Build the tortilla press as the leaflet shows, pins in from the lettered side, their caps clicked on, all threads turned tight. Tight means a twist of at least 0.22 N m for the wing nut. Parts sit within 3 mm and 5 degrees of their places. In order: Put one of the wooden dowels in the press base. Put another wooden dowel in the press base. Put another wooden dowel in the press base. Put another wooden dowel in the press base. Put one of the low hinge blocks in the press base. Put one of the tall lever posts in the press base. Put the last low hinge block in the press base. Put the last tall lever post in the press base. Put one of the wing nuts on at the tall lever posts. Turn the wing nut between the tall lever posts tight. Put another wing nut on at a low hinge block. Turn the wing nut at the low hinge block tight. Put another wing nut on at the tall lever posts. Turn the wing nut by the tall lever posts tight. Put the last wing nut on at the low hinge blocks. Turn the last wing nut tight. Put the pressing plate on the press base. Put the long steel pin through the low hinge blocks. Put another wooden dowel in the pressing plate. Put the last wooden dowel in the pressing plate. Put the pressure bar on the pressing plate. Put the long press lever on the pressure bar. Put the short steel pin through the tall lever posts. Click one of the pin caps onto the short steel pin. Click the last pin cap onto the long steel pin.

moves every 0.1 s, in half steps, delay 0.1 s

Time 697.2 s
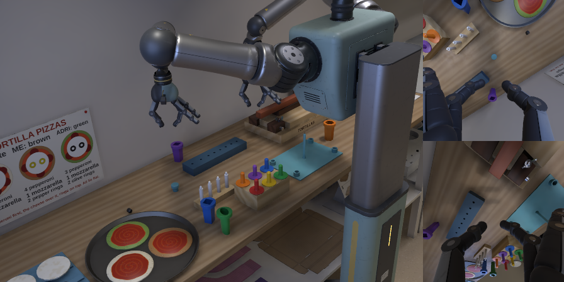C528 R528684670500599488600499494023t500479645i523601631m500519647r477601631e592572696 L454659602499600499400499499030t500524645i523399631m500477646r477398629e464573531

R456536465509442501500 L521470512
R456538465511442502500 L508490503
R455538463509440504500 L503498499500500500500
R455536463507440504500
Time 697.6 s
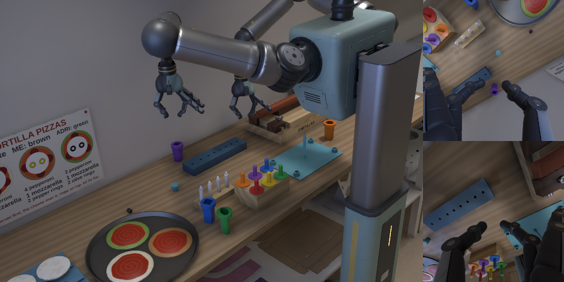C528 R518693663502600495593500538023t500479645i523601631m500519647r477601631e575575685 L456655604500600500400500498030t500524645i523399631m500477646r477398629e465570532

R456534465507442504500
R458534466507448504500e454544464
R460528466505468503500e466558479
R467522470502488501500e472552481
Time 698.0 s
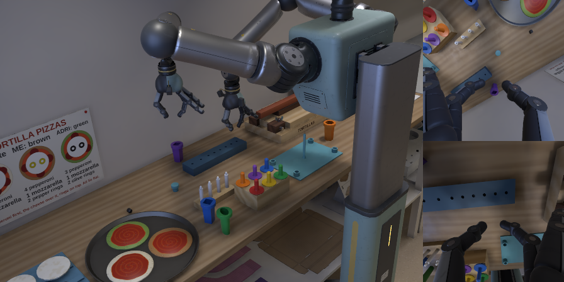C528 R507701654501600500573500569023t500479645i523601631m500519647r477601631e565583677 L456655604500600500400500498030t500524645i523399631m500477646r477398629e465570532

R481510485e483528486
R494502494e495512497 L503498499
hold
R506498499
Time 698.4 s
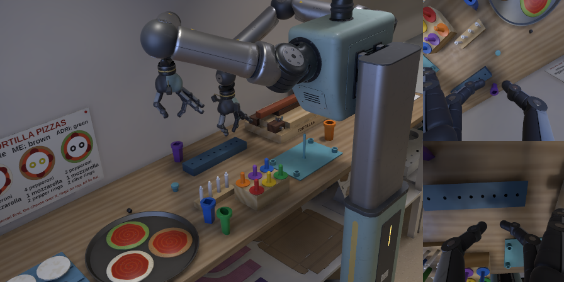C528 R505702653501600500572500569023t500479645i523601631m500519647r477601631e563587675 L456655604500600500400500498030t500524645i523399631m500477646r477398629e465570532

hold
hold
R503498502
R505498503
hold
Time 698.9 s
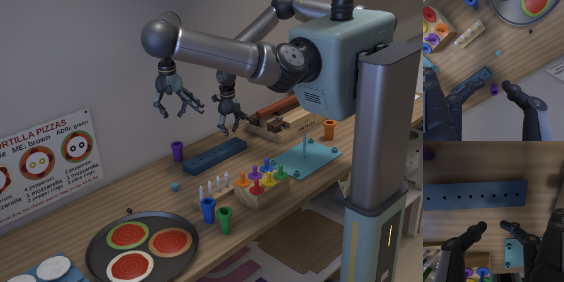C528 R505702653501600500572499569023t500479645i523601631m500519647r477601631e564587675 L456655604500600500400500498030t500524645i523399631m500477646r477398629e465570532

hold
hold
B500502500
B500506500
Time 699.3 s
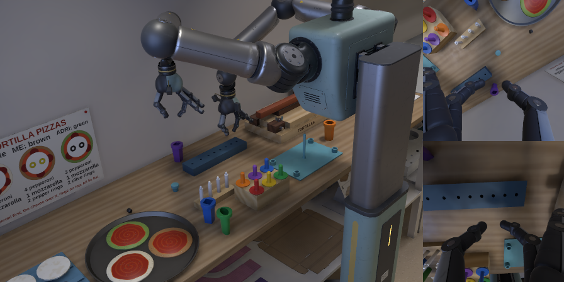C528 R505702653501600500572500569023t500479645i523601631m500519647r477601631e564587675 L456655604500600500400500498030t500524645i523399631m500477646r477398629e465570532

B500512500
B500520500
B500527500
B499533500
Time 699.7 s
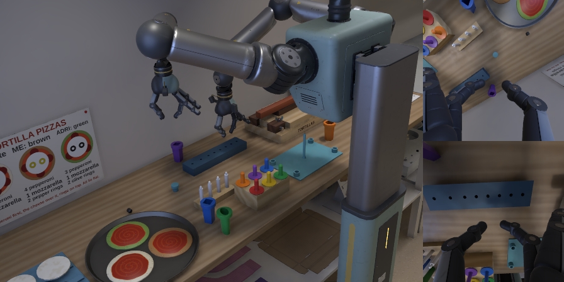C528 R499702648500600500572500569023t500479645i523601631m500519647r477601631e557587670 L451655599500600500400500498030t500524645i523399631m500477646r477398629e459570527

B499538500
B500543500
B500547500
B499552500
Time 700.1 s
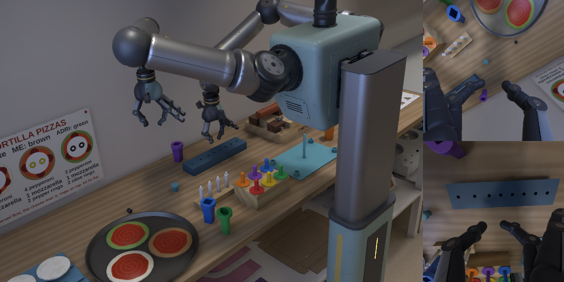C528 R485702636501600500572500569023t500479645i523601631m500519647r477601631e544587658 L437655586500600500400500498030t500524645i523399631m500477646r477398629e445571515

B499556500
B499558500
B499560501
B499562501
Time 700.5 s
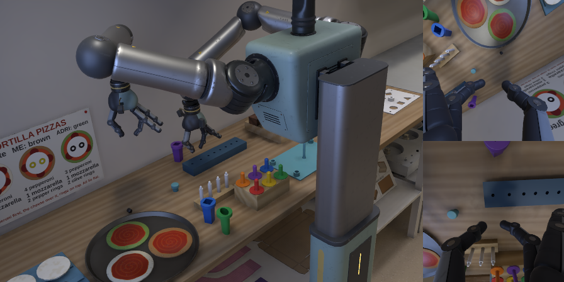C528 R467702618501600500572499569023t500479645i523601631m500519647r477601631e525587641 L418655569500600500400500498030t500524645i523399631m500477646r477398629e427571497

B500563500
B500563500
B499562500
B499561500
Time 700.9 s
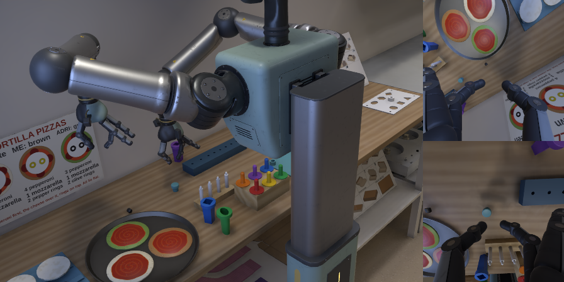C528 R444702598501600500572499569023t500479645i523601631m500519647r477601631e505587623 L395655549500600500400500498030t500524645i523399631m500477646r477398629e406570479

B499558500
B500555500
B500551500
B499547500
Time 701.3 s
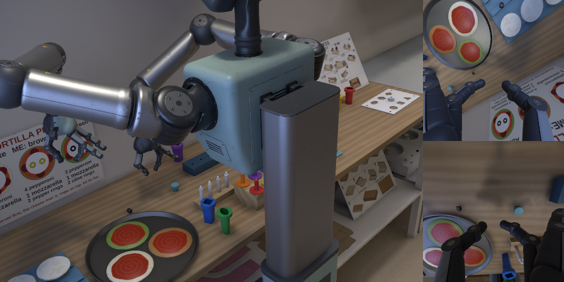C528 R428702584501600500572499569023t500479645i523601631m500519647r477601631e487587606 L379655534500600500400500498030t500524645i523399631m500477646r477398629e388570463

R503500502 B499542500
B500537500
B500531501
B499524501
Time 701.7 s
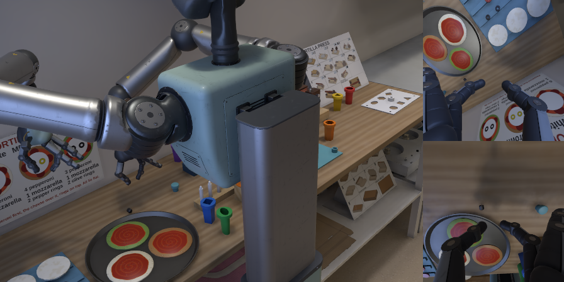C528 R416702573501600500572499569023t500479645i523601631m500519647r477601631e475587595 L367655523500600500400500498030t500524645i523399631m500477646r477398629e376570452

B500518500
B500512499
hold
hold
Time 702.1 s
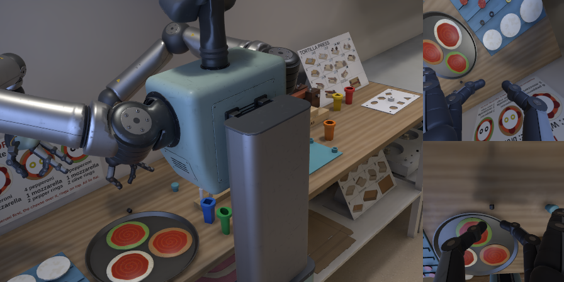C528 R412702569501600500572499569023t500479645i523601631m500519647r477601631e471587592 L363655520500600500400500498030t500524645i523399631m500477646r477398629e372570448

hold
hold
hold
hold
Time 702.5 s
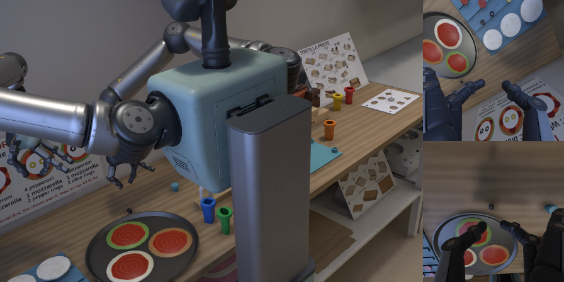C528 R412702569501600500572500569023t500479645i523601631m500519647r477601631e471587592 L364655520500600500400500498030t500524645i523399631m500477646r477398629e372570448

R503516499
R504536501e497538505
R506544502e495552504
R504544501e494544501
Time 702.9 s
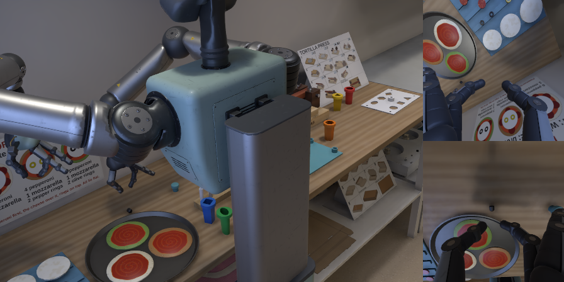C528 R412708569501600500572500569023t500479645i523601631m500519647r477601631e470593592 L363655520500600500400500498030t500524645i523399631m500477646r477398629e372570448

R504544501e492536494
R503542499e491534492
R504538498501500503500e496532495
R504534498e498538499 Le499500504
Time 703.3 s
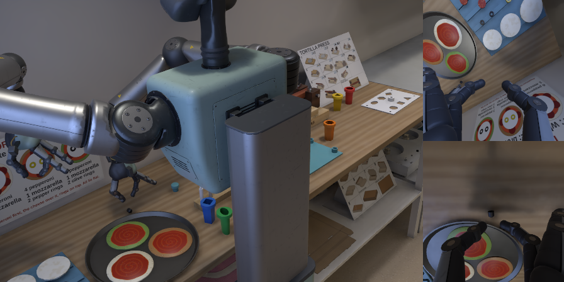C528 R412718569500600500572500569023t500479645i523601631m500519647r477601631e469600591 L363655520500600500400500498030t500524645i523399631m500477646r477398629e372570448

R504524501e499536502
R504514501e500524500
R502502501e498510499
Re497508498
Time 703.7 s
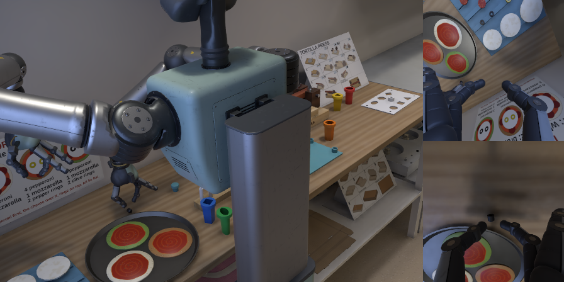C528 R412722569500600500573500569023t500479645i523601631m500519647r477601631e470605592 L363655520500600500400500498030t500524645i523399631m500477646r477398629e372571448

hold
hold
hold
L504498501
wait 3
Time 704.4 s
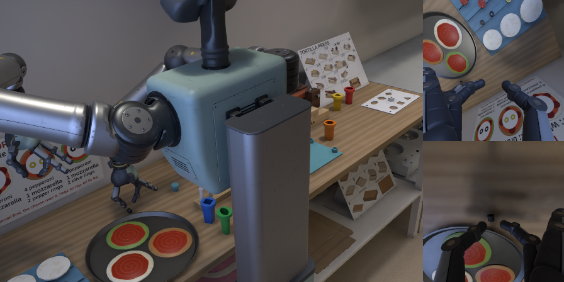C528 R412722569500600500573500569023t500479645i523601631m500519647r477601631e470605592 L363655520500600500400500498030t500524645i523399631m500477646r477398629e372570448

R500504493500502500500
R498510489500504500500
R500514493
R502514497
R503516499
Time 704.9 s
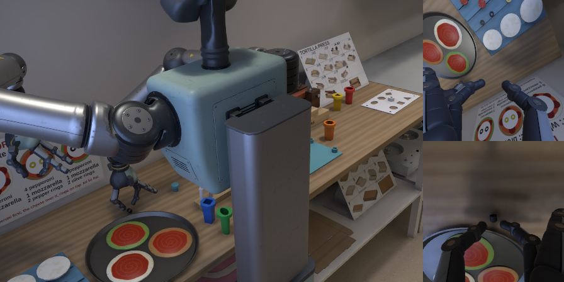C528 R412724568500600500574500568023t500479645i523601631m500519647r477601631e469608590 L363655520500600500400500498030t500524645i523399631m500477646r477398629e372570448

R502514501
R503512499
R503510499e499522497
R503508499e503524499
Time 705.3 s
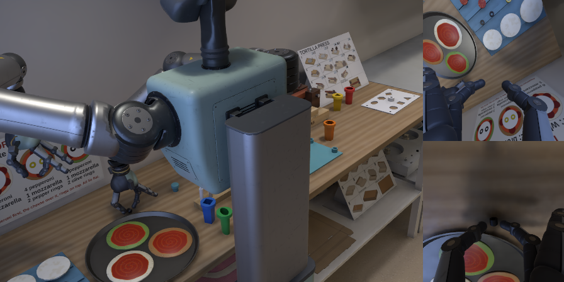C528 R412728568500600500574500568023t500479645i523601631m500519647r477601631e469611590 L363655520500600500400500498030t500524645i523399631m500477646r477398629e372570448

R504506501e503518499
R504504501e499512497
hold
hold
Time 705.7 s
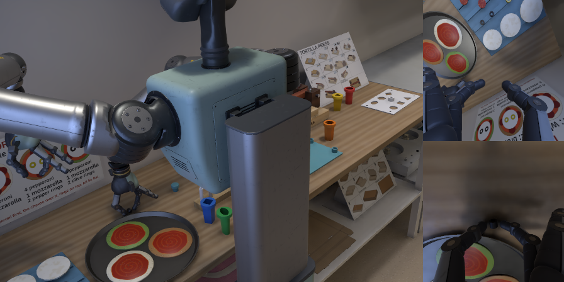C528 R412729568500600500574500567022t500479644i523601631m500519647r477601631e469613590 L363655520500600500400500498030t500524645i523399631m500477646r477398629e372570448

hold
R503500499
R503502499
Rt500499501
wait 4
R504500501
Rt500498501
hold
hold
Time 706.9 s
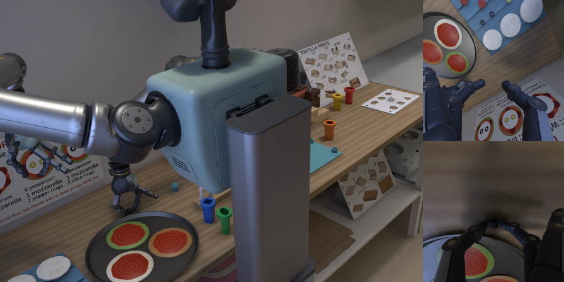C528 R412729568500600500574500567023t500479645i523601631m500519647r477601631e469613590 L363655520500600500400500498030t500524645i523399631m500477646r477398629e372570448

Rt500503500i500502498m500496500r500502498
Rt500505500m500495500
Rm500495500
Rt500505500i500502498m500495500
Rt500505500m500495500
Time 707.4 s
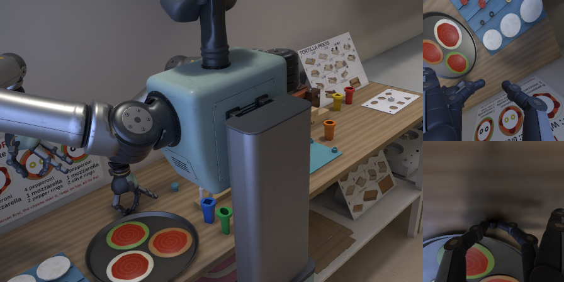C528 R412729568500600500574500568014t500483645i523600631m500515647r477600631e469613590 L363655520500600500400500498030t500524645i523399631m500477646r477398629e372570448

Rt500505500m500497500
R504502501t500504498i500502498m500494497r500502498
Rt500507496i500499501m500488494r500499501
Rt500510495i500496503m500483492r500495504
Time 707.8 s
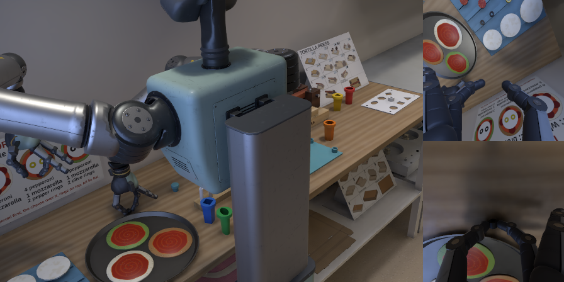C528 R412729568500600500574500567011t500484645i523599632m500513646r477600632e469613590 L363655520500600500400500498030t500524645i523399631m500477646r477398629e372570448

Ri500493505r500493505
Rt500510496i500493505m500485494r500493505
Ri500493505r500493505
R504496498i500493504r500493504
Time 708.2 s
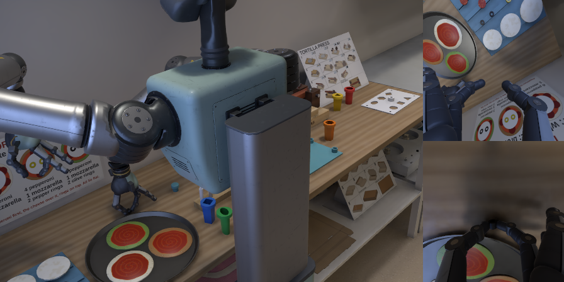C528 R412729568500600500574500567010t500484644i523592638m500512646r477592638e469613590 L363655520500600500400500498030t500524645i523399631m500477646r477398629e372570448

R504490498i500493504r500493504
R503484499t500508497i500493504m500488495r500494504
R504480501t500505498i500493504m500493497r500493504
R504478501t500504499i500495502m500495498r500496502
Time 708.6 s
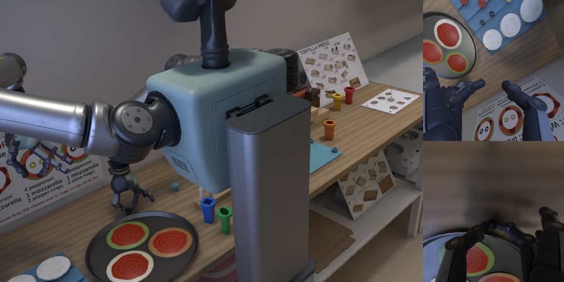C528 R412726568500600500574500568010t500484644i523583643m500512646r477584643e469611591 L363655520500600500400500498030t500524645i523399631m500477646r477398629e372570448

R502476501i500499500r500501499
R503478499i500502499r500501499
R503484499r500502499
R503490499
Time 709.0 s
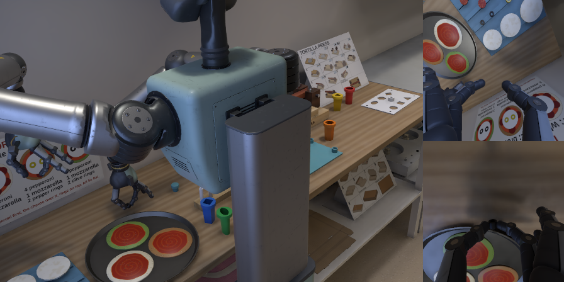C528 R412722568500600500574500568011t500484645i523583643m500512646r477583643e470609592 L363655520500600500400500498030t500524645i523399631m500477646r477398629e372570448

hold
hold
R504498501i500501499
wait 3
R503482499500510500500
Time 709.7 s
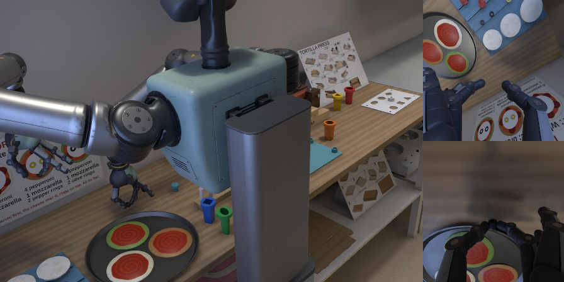C528 R412722568500600500574500568011t500484645i523584642m500512646r477584642e470608592 L363655520500600500400500498030t500524645i523399631m500477646r477398629e372570448

R503468502499522502500
R507466504499540502500
R509468508499554502500
R512470511499560504500t500505498m500493497
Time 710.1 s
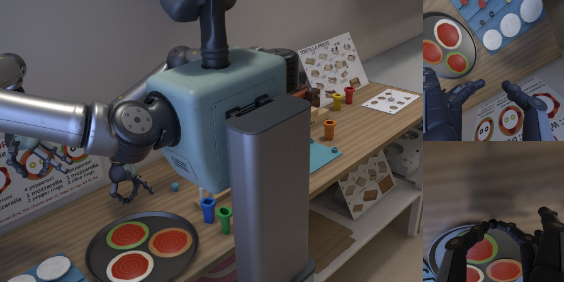C528 R412715569499600499590501545011t500484645i523584642m500512646r477584642e473606596 L363655520500600500400500498030t500524645i523399631m500477646r477398629e372570448

R513472513499562504500t500506498i500498501m500491497r500498501
R512474515501562503500t500507497i500496502m500490496
R513476516501562503500t500508497i500495503m500488495r500497501
R515476517501564503500t500509497m500487495r500497501
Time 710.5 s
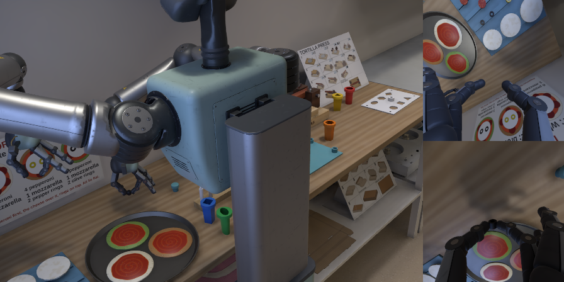C528 R414709572497600501600503499010t500485644i523581643m500512646r477582643e477607601 L363655520500600500400500498030t500524645i523399631m500477646r477398629e372570448

R515476517501562503500t500510496m500485494r500497501
R514476519501562503500i500498501r500497501
R515478517502562504500e514482512
R515478520502564504500t500510496e506474509
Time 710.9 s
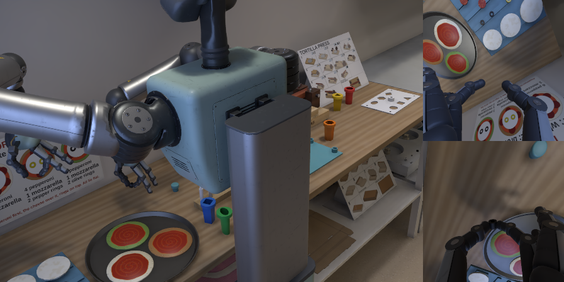C528 R417705576496600502591505459009t500485644i523579645m500512646r477579644e481606605 L363655520500600500400500498030t500524645i523399631m500477646r477398629e372570448

R514476519502562504500e506468506
R515478520501562503500e506474506 Le499498504
R515478520502562501500e502468501
R517478518503562502500e498458496
